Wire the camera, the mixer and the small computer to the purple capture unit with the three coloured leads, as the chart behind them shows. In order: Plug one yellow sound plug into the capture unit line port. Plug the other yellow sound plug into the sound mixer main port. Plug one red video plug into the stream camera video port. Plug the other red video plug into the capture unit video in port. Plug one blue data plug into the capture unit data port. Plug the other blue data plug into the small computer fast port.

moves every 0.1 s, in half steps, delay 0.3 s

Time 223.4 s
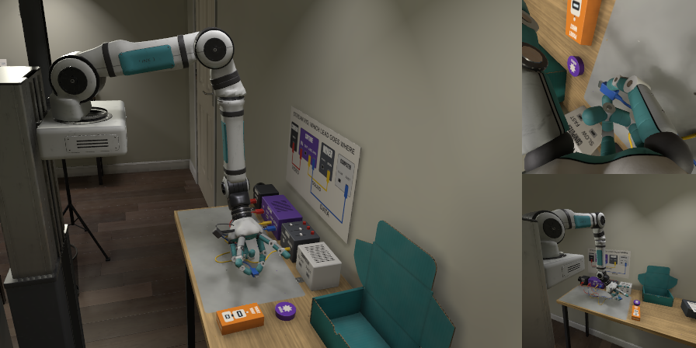C522 R504673494529578444524551583090t500377624i512492646m488483593r489510646l388464629e470524526

R520494472501466499500
R521494473501466499500
R523496478500464500500
R523496480500464500500
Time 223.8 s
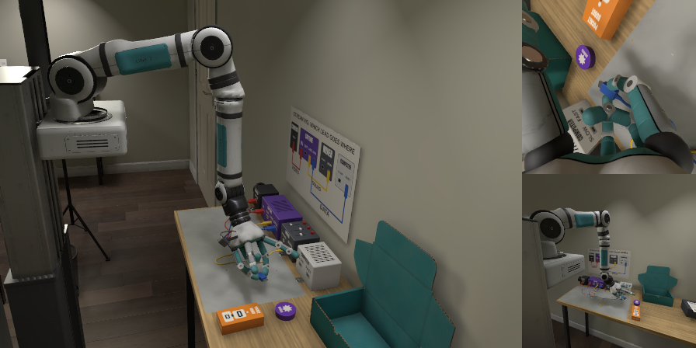C522 R508672488542578453502551586090t500377624i512492646m488483593r489510646l388464629e470522516

R525496482501464499500
R525498485501462499500
R523500486501462499500
R524498489503462500500
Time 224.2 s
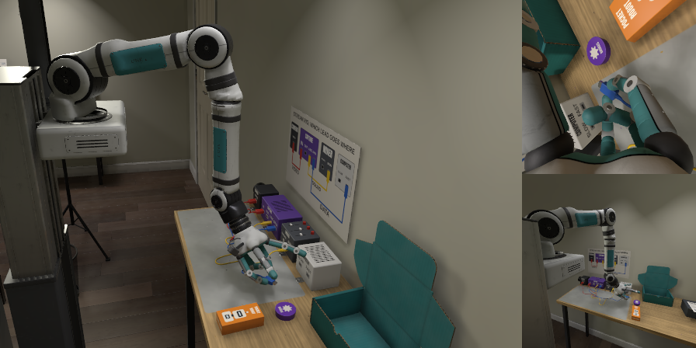C522 R514672484552578466479551584090t500377624i512492646m488483593r489510646l388464629e470522505

R525498490503462500500
R524498495501464499500
R521500500500464500500
R518502510500462500500
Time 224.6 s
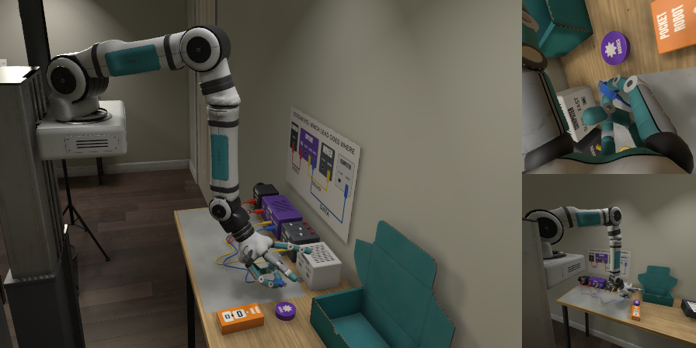C522 R520672482560578483456550575090t500376624i512492646m488483593r489510646l388464629e468522494

R514502521503462500500
R511502529503464500500
R510504533500464500500
R513506533500468500500
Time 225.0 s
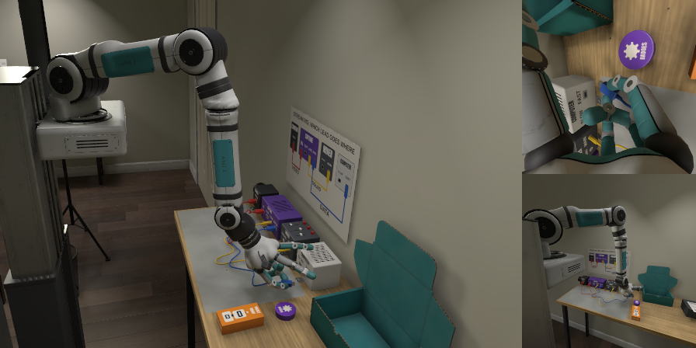C522 R525673483562578500437550560090t500376624i512492646m488483593r489510646l388464629e466524489

R517506529503476500500
R517504520503486500500
R515504513500494500500
R510502507500498500500
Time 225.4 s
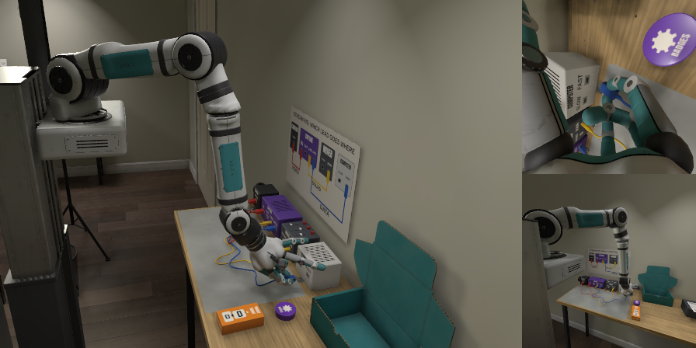C522 R528674490560578516424549542090t500376624i512492646m488483593r489510646l388464629e467527488

R507500504
R504500501
R501500501
hold
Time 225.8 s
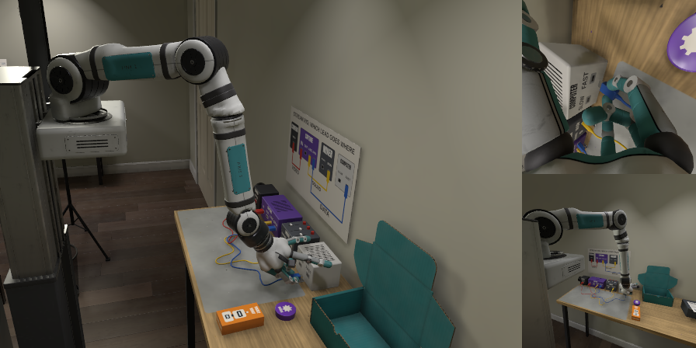C522 R532675493559579519422549539090t500376624i512492646m488483593r489510646l388464629e468528489

hold
hold
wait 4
R497498503
hold
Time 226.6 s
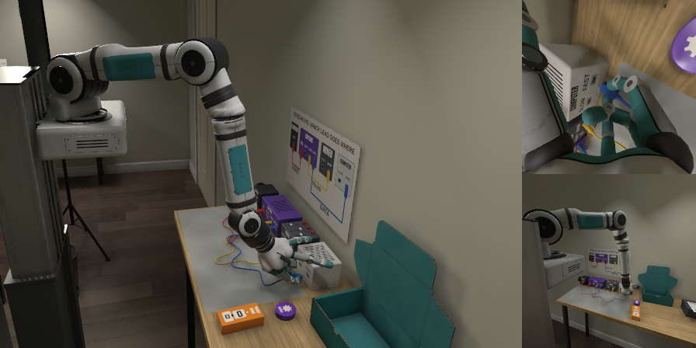C522 R532676493559578519422549539090t500376624i512492646m488483593r489510646l388464629e468529489

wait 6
R506498503498500496500
R512498505497500494500
R512500505
R509498505
